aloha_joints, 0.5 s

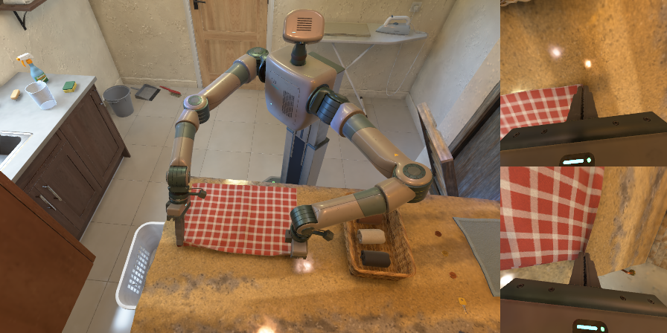R joints 88 -9 -94 43 -94 53 -82, 825 205 25, 38 38 -84, 59 60 54, 3. L joints 116 72 -124 104 -84 80 -16, 528 513 24, -1 0 -100, 71 71 -1, 2. Torso joints 844. Camera 903 728 1013, -40 -50 -77, -77 63 -1
[2.028, 1.264, -2.158, 1.810, -1.475, 1.398, -0.288, 0.02, 1.531, -0.158, -1.644, 0.745, -1.634, 0.926, -1.424, 0.02, 0.844]

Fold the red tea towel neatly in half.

[2.007, 1.244, -2.153, 1.731, -1.460, 1.389, -0.349, 0.28, 1.519, -0.168, -1.632, 0.721, -1.651, 0.849, -1.433, 0.19, 0.844]
